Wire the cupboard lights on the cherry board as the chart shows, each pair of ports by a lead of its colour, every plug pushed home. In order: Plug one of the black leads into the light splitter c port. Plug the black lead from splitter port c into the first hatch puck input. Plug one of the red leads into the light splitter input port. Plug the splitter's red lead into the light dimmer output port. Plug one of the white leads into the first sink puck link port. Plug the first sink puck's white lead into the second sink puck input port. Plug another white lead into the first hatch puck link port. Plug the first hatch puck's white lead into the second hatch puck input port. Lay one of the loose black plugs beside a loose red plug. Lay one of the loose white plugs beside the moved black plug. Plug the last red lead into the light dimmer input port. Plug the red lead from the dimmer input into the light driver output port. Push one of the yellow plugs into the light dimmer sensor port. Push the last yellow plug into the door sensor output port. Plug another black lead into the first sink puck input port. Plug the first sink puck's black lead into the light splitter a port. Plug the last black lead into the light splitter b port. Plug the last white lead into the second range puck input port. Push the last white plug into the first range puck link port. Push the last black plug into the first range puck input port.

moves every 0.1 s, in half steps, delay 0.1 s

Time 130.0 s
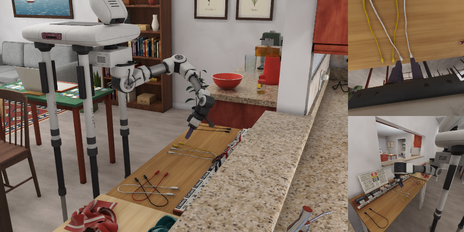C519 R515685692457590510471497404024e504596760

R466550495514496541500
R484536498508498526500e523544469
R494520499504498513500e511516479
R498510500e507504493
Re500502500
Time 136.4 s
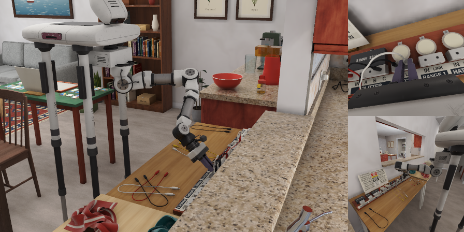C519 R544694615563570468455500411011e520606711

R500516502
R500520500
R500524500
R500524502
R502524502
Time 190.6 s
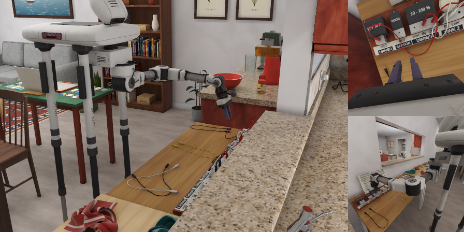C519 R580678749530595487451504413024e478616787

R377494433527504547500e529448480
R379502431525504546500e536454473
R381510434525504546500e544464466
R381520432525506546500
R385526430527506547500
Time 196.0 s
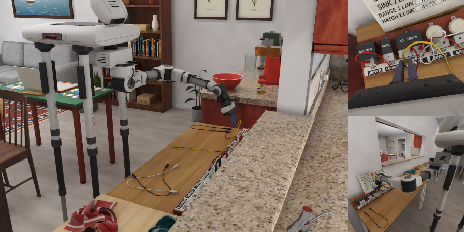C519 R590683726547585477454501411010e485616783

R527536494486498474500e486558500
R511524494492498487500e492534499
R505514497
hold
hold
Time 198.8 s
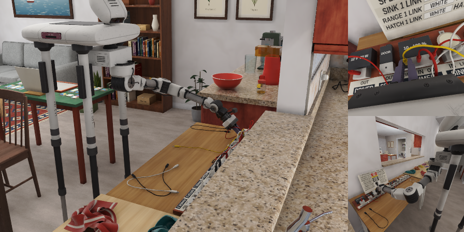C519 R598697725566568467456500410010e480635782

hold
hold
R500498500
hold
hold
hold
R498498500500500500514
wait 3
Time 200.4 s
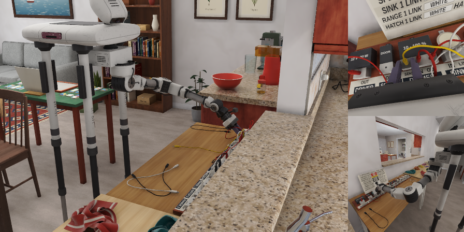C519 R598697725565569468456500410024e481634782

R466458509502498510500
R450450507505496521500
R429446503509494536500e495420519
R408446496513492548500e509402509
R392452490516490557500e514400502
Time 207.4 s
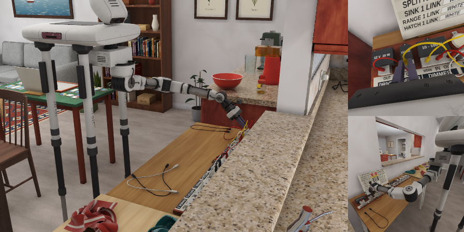C519 R604689739563571469456500410011e481633782

hold
hold
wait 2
R498506500
R498512500500500498500
R498514500
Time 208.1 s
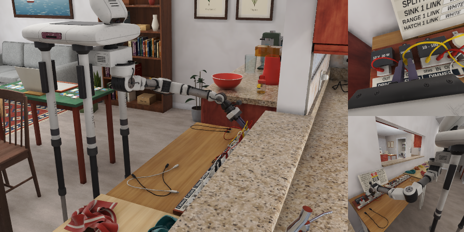C519 R604690739564570468456500410011e481634782

R500512500
R500512502
R500514500
R500518500e500502498
R500520500
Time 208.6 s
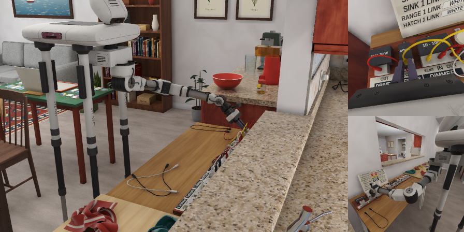C519 R604694739565569468456500410011e481636781

R498524500
R500528500
R498526500
R500526500
hold
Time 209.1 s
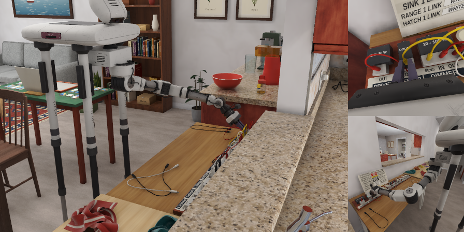C519 R604696739566568468456501410011e481638781

hold
hold
R498506500
R498498500
R498496500
hold
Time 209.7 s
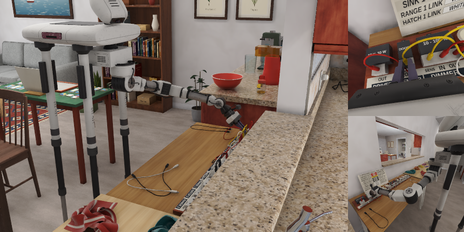C519 R604697739565569468456500410011e481638781

hold
R500498500
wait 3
R498498500500500500513
hold
hold
R500500500
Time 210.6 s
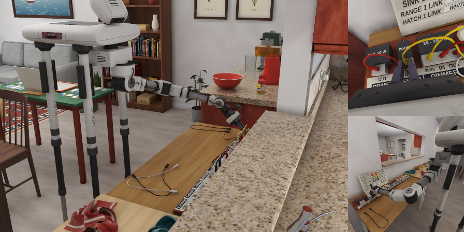C519 R604697739565569468456500410013e481638781

hold
hold
hold
R493488505
R487474508500502500500
R482466511505506495500
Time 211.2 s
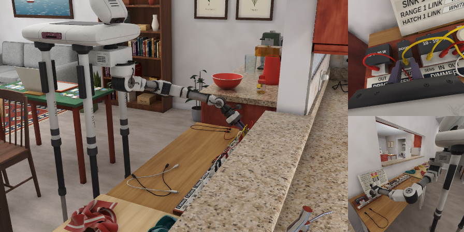C519 R604696739565569468456500410024e481637781

R480468511512514490500
R482472513525524482500
R482472515534532473500e468484524
R479474517541536470500e466482525
R479474519543538470500e466482523
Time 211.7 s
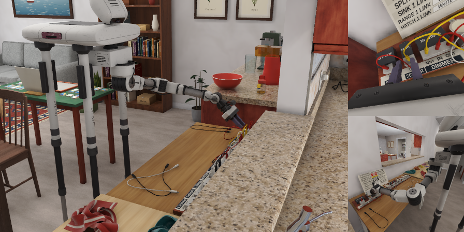C519 R599688742568566468444520420024e474634786

R479476521545536472500e466482521
R478478523545536472500e466476521
R476482525547534473500
R476486525548534475500
R476488525548532477500
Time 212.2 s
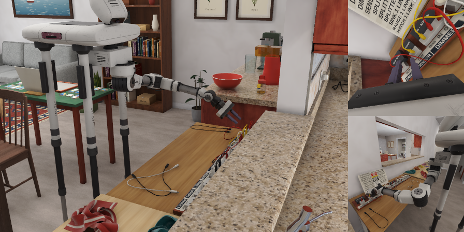C519 R595682747574560469434557451024e466629792

R476490527550532477500
R473492528552532479500e478456515
R473494528551532481500e480452513
R475498529551532483500e480452511
R475502529553532484500e485458508
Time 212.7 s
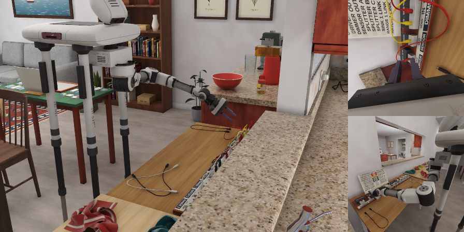C519 R588680754578557473442581501024e459620796

R475504529553532486500
R475506529553532486500
R475512529552532488500
R475514529554534490500
R478518527554534492500
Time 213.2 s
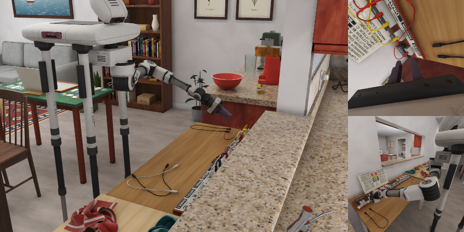C519 R582681762579557477464574557024e456609798

R478520525554534494500
R478526523551536496500
R480526523551536498500
R485530520551538500500
R485534516550538501500
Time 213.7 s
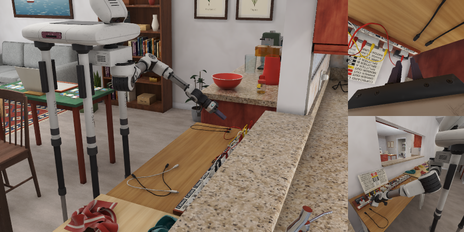C519 R576686769576562480492540591024e458599796

R488536514546538503500
R488538510540536504500
R493536507530528504500
R495532503520518503500
R500522502510508501500
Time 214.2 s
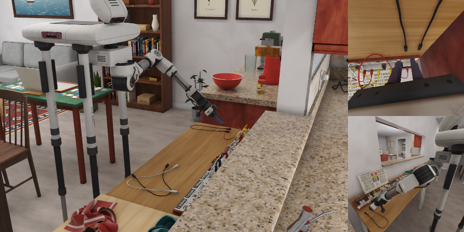C519 R573695772569570482522504598024e466593792

R500512502
hold
hold
hold
R513512496500498500500
R525524494
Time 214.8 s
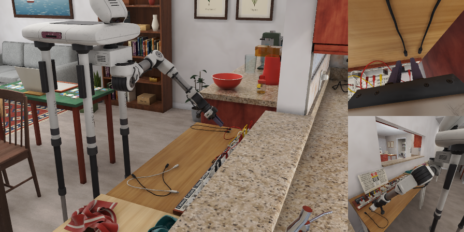C519 R573698772568571482525500597024e468594792

R533534493500496500500
R533536495
R527532496500496500500
R519528497
R508520499
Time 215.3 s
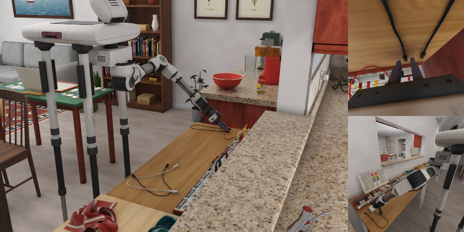C519 R580706771569571484523500597024e474602789

R504512501500498500500
R502504502
hold
hold
R500504500500500500476
hold
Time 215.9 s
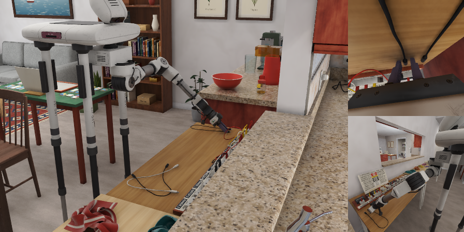C519 R581708771569571484522500598024e475605789

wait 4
R502504502
hold
hold
hold
R502492502
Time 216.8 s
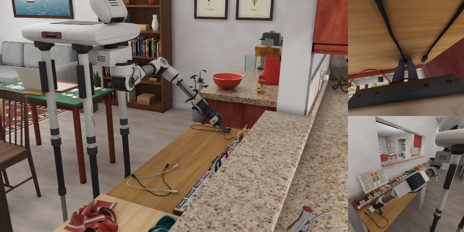C519 R581708770569571484522500598011e475605789

R500478498500498500500
R500456488491490503500
R497440479481480505500
R497436467470470510500
R494440459464462513500e498446490
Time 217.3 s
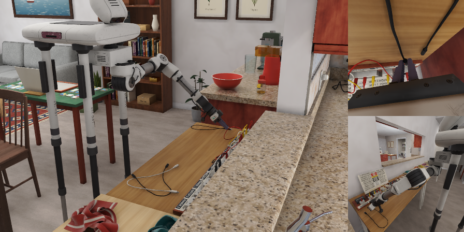C519 R581703769569571485517504598010e475598789

R494446448461458514500e493460493
R492454444459456514500e488472498
R493458438460456512500e490486502
R493464436460456512500e487502508
R492468432459458514500e488518510
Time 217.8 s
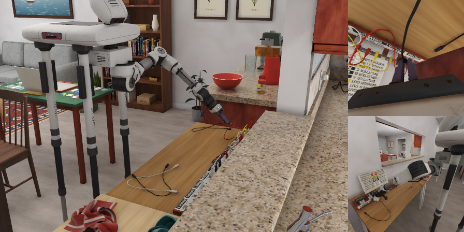C519 R579689758566574485481535592011e473589788

R492472430459458514500e490522511
R492476430459458514500
R492478430460456512500
R493482428460456512500
R493482426460456512500
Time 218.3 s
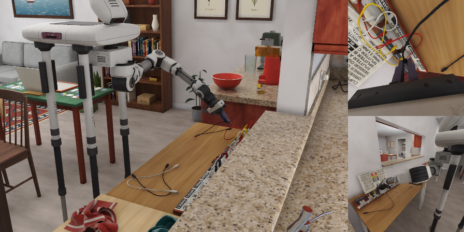C519 R577680739562577483442559556011e471595790

R495486424459458514500
R493490424459458514500
R493492424459456514500
R493494422460456512500
R495496422460456512500e526552486
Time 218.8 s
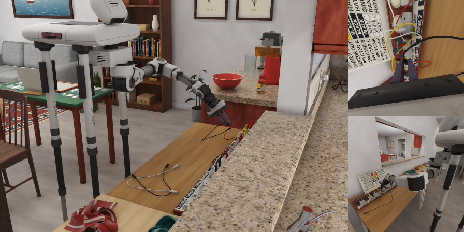C519 R575677722560578479423562513011e475607790

R495500424459456514500
R497502425459456514500
R497506425459456514500
R497512425460458512500
R499516425460458512500
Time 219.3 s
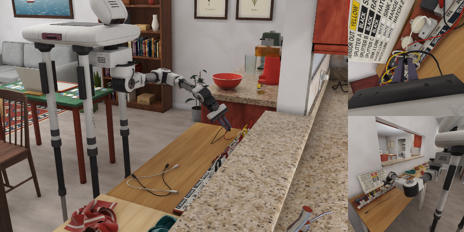C519 R573677701559577475422545457011e482622784

R501522427460456512500
R502528430459456514500e521576455
R503540438462458512500
R506548448464462511500
R507546465473470508500
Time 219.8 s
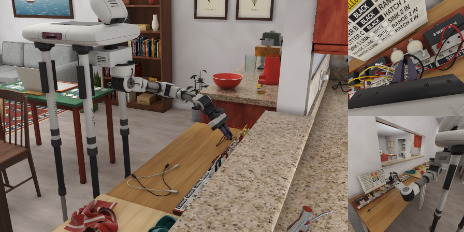C519 R573682684559575471439518423011e487641774

R507534481483480506500
R505520495491490503500
R502510498
hold
R500502498
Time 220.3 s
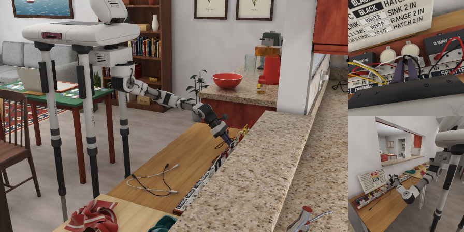C519 R575691678561573470455500411011e486653768

hold
hold
hold
hold
R498504502498500498500
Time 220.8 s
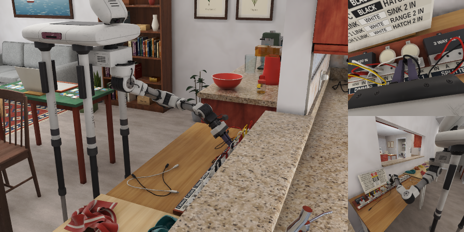C519 R575691678561573470455500411011e486653768

R498510502497498495500
R498512500497498495500
R500510500
R500510500
R500512500
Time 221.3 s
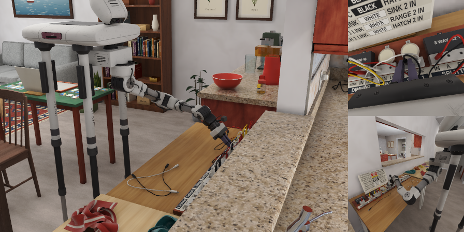C519 R574693678563571469456500410011e484655768

R500514500
R498518500
R500522500
R500526500e500502500
R500526500
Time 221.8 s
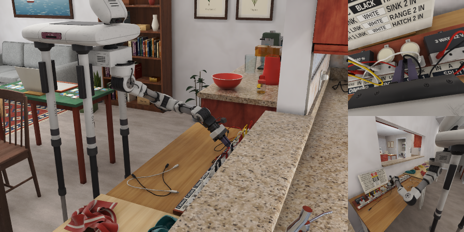C519 R575695678564570469456500410011e483657768

hold
R498518500
hold
hold
R498508498
R498498498
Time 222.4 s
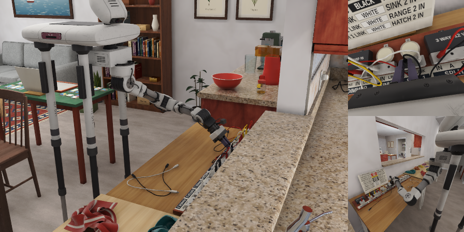C519 R575696678564570468456500410010e482657768

R498496500
hold
R498496500
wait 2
R498496500500502500513
hold
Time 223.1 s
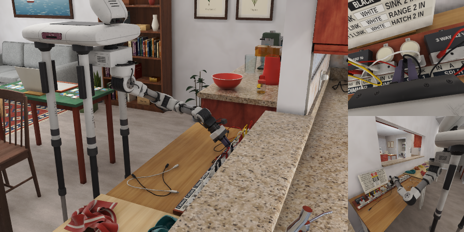C519 R575696678563571469456500410010e483656768

hold
hold
hold
hold
hold
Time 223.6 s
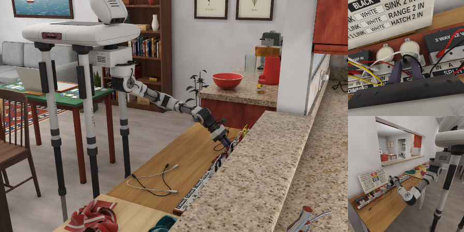C519 R574696678563571469455500411023e483656768

hold
R495488503
R489474508
R483458522508504503500
R480448537515510508500
R483446558528518514500e518404541
R485450573537526520500e523384538
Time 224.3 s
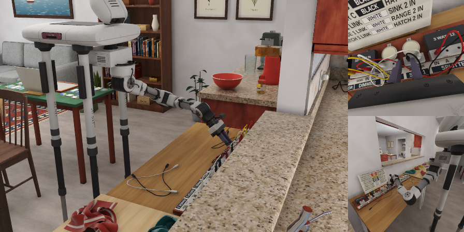C519 R572690681561573470454502411023e483650772

R490458581543530523500e522384530
R497468589543530523500e517396519
R502478593543530523500
R506482598543530523500
R509490598545530523500
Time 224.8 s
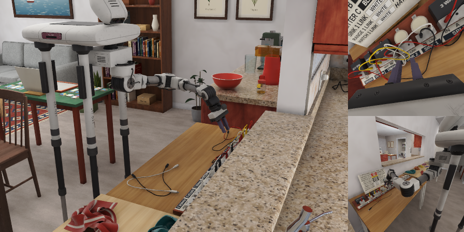C519 R570679703541590487431522431023e488624779

R511494599545530523500
R513500599543528523500e520446487
R515506599543528523500e518452485
R517510600543530521500e521460479
R518516598545530521500e522468477
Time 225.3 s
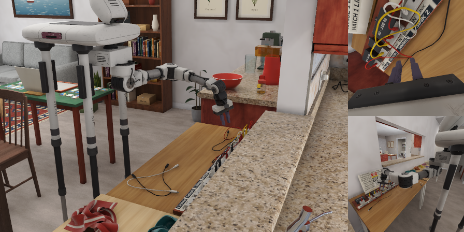C519 R573678728523596515412527461023e492610777

R518524596545528521500
R521524592543528521500
R519536588543530523500
R520546580543530523500
R518558567543528521500e534516463
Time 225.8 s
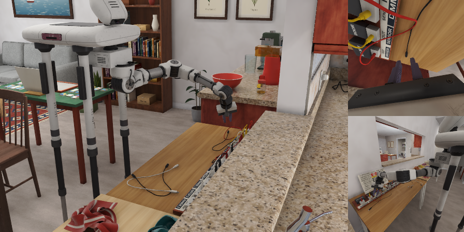C519 R578684752514588546402518495023e497606771

R515562551542528518500
R508552529532522515500
R502542512521514509500
R501522504510508503500
R500512500504504501500
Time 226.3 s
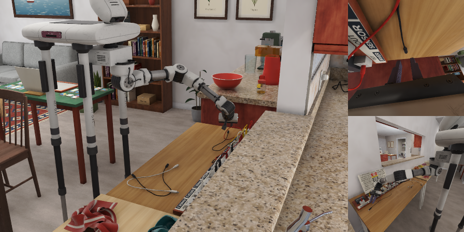C519 R581697763513572568402501519023e504611762

hold
hold
hold
R500514510
R503526521
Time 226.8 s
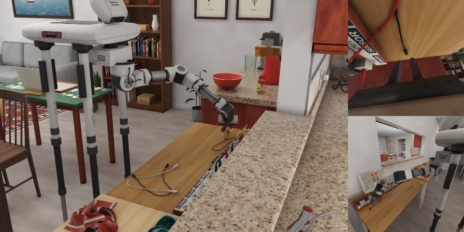C519 R581698763514571569402500520023e505612762

R504534529
R504532527
R501532520
R502526514
R501520506
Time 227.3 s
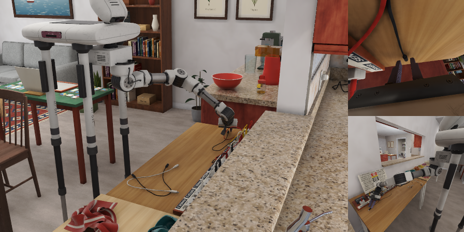C519 R582706769514571569402500520023e504617762

R502512502
R500506500
hold
hold
R500502500500500500476
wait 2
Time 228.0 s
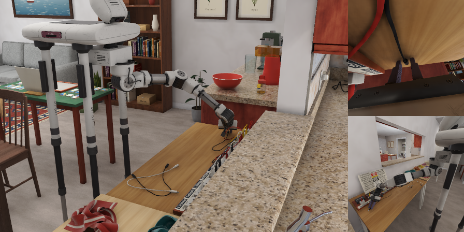C519 R582708770515571569402500520024e504619762

hold
hold
hold
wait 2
R500490500
R499476496498500500500
